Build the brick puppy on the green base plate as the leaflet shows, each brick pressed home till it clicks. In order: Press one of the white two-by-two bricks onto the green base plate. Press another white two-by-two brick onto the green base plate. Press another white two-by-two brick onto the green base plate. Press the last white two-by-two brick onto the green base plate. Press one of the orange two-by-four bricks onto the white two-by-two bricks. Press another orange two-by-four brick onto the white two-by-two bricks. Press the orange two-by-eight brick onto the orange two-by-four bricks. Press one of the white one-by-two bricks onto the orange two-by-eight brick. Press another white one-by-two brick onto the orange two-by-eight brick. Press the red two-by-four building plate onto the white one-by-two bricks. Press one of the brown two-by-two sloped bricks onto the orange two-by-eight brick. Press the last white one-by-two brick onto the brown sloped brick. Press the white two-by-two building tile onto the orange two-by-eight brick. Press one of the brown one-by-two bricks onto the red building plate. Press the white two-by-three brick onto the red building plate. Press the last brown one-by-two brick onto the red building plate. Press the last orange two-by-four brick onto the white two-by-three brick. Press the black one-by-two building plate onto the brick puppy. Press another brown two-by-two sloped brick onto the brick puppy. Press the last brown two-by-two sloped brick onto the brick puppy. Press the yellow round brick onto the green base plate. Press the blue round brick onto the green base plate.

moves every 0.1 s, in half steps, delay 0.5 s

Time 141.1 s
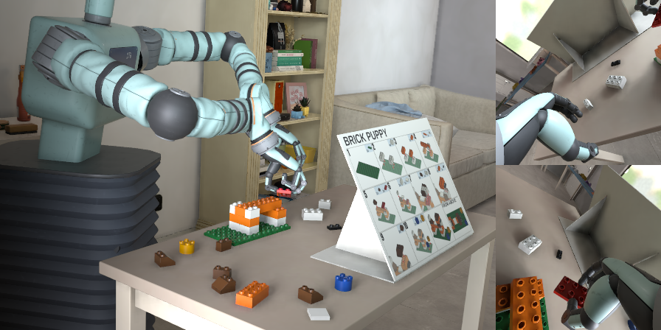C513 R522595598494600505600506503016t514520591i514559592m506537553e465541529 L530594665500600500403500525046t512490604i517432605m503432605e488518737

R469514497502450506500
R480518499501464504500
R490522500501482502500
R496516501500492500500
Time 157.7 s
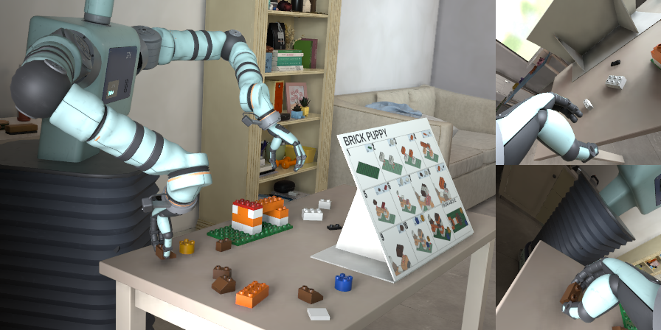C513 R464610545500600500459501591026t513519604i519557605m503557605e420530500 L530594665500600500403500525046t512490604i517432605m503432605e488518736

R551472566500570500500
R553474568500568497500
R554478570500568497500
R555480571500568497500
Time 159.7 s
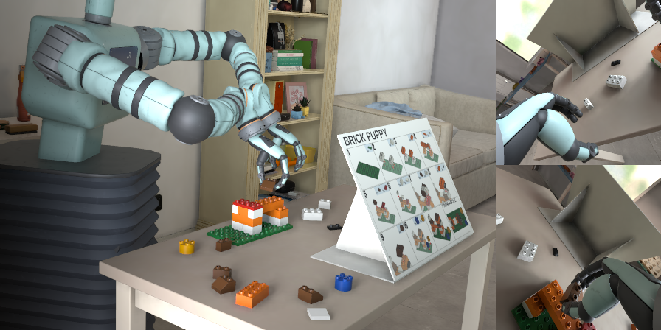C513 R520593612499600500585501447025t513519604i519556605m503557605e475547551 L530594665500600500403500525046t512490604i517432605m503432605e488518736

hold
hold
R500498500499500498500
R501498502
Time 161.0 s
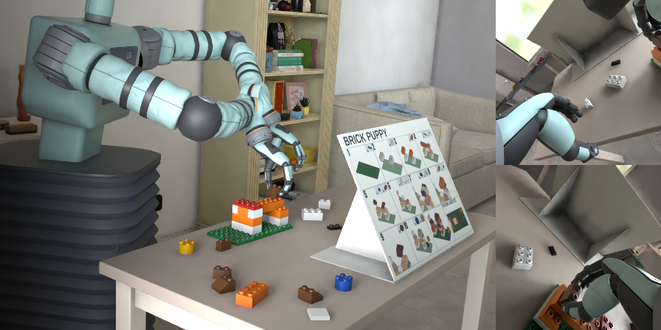C513 R523597615500600499573499432025t513519604i519556605m503557605e478548563 L530594665500600500403500525046t512490604i517432605m503432605e488518736

hold
R497498500
R497500500498500501500
R496502498t504528490m501489496
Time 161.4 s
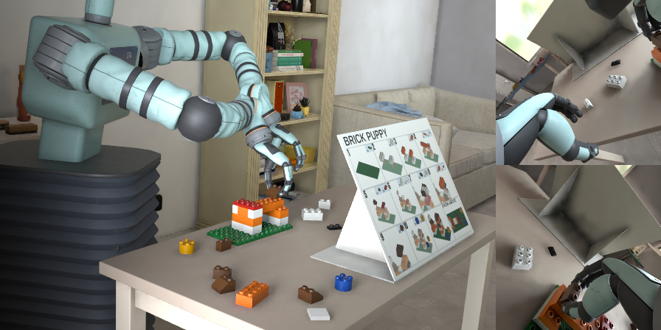C513 R523597615501600499573498432025t513519604i519556605m503557605e478549563 L530594665500600500403500525046t512490604i517432605m503432605e488518736

R497504500
R497506500
R496506498
R496510498
R499514498
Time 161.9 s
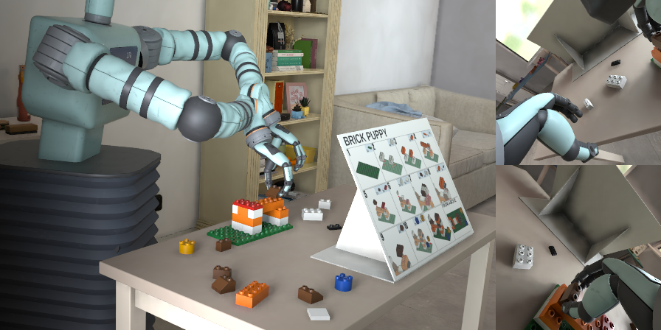C513 R523598615500600498573498432025t513519604i519556605m503557605e478549563 L530594665500600500403500525046t512490604i517432605m503432605e488518736

R497518500
R496522498
R496524498
R500498497500500500500t502529490m500491497
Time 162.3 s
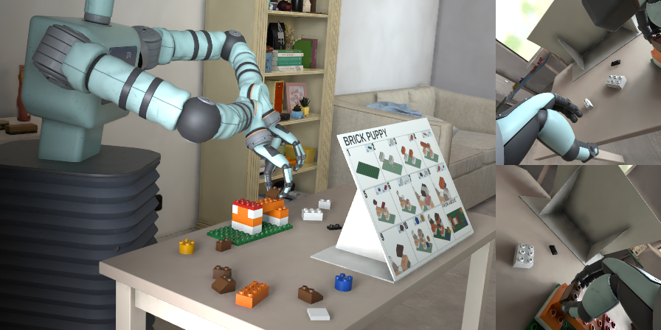C513 R523599615501600498573498432025t513519604i519556605m504557605e477549563 L530594665500600500403500525046t512490604i517432605m503432605e488518736

R499498498
hold
hold
R496502498500500500500
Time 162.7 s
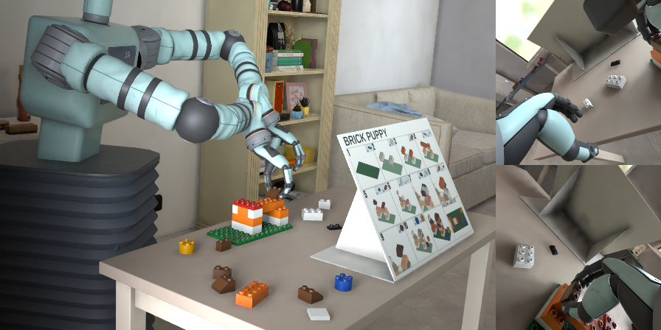C513 R523599615501600498573498432025t513518604i519556605m504556604e477550564 L530594665500600500403500525046t512490604i517432605m503432605e488518736

R496502498
hold
R494496499501502502500
R496490498t505529490
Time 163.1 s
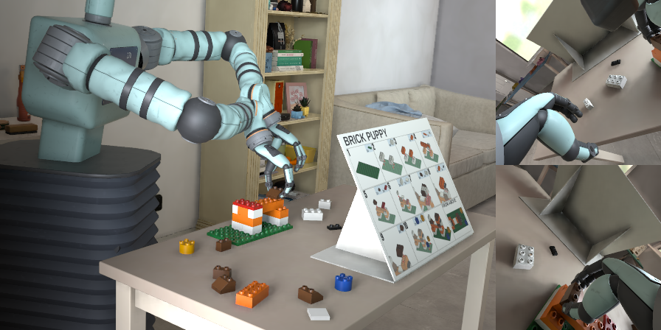C513 R523599615501600498573498432025t512518604i519556605m504557605e478549563 L530594665500600500403500525046t512490604i517432605m503432605e488518736

R496490498500504500500
R495492496
R496494498500502500500
hold
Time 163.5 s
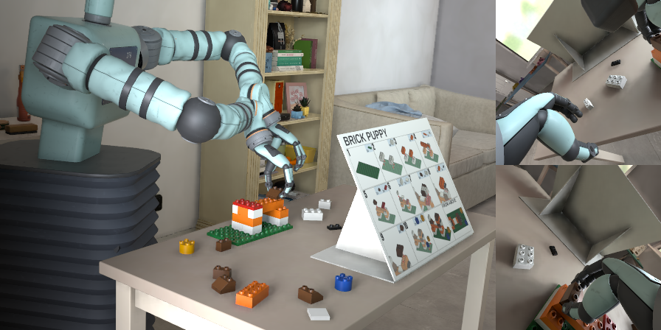C513 R523599615500600498573499432026t512518604i519556605m504557605e478549563 L530594665500600500403500525046t512490604i517432605m503432605e488518736

hold
hold
hold
hold
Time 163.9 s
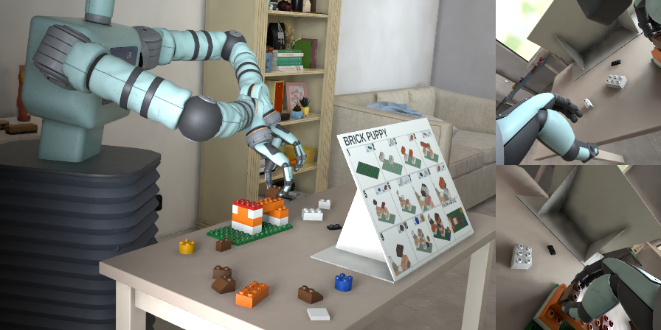C513 R523598615500600498572499430026t513518604i519556605m504557605e478548563 L530594665500600500403500525046t512490604i517432605m503432605e488518736

R496498498
R495498496
R496496498
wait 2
R498498497502500499500
R499498498503498498500
R499498498502496496500
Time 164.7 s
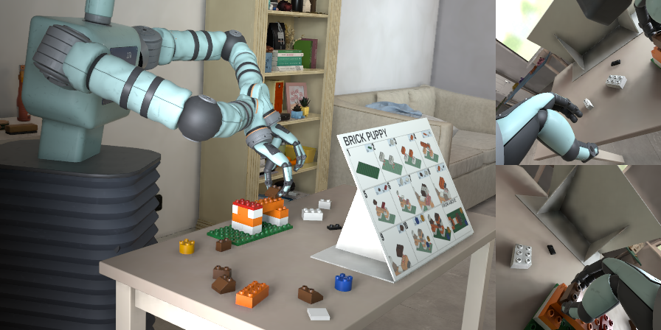C513 R522598615500600498571499430026t513518604i519556605m504557605e478548563 L530594665500600500403500525046t512490604i517432605m503432605e488518736

R499498498
hold
R497502500
R497506500
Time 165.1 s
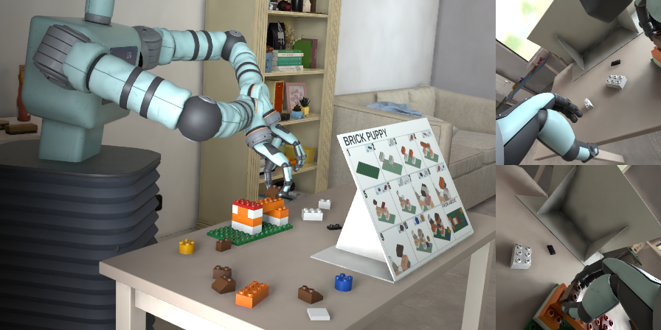C513 R522598615500600499572499430026t513518604i519556605m504557605e478548563 L530594665500600500403500525046t512490604i517432605m503432605e488518736

R497506500
R496506498
R496510498
R498514497
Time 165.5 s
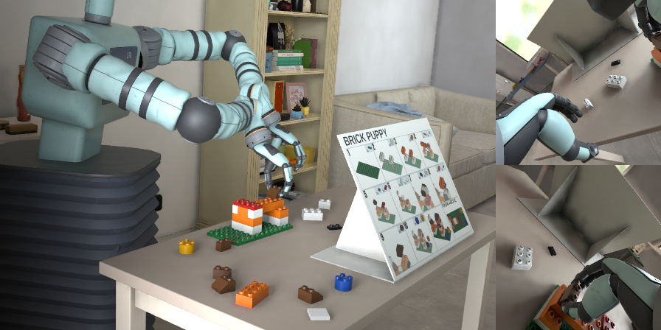C513 R523598615502600499573498431026t513518604i519556605m504557605e477549562 L530594665500600500403500525046t512490604i517432605m503432605e488518736

R496516498 L499498498
R496516498
R496520498
R497522500t503529490
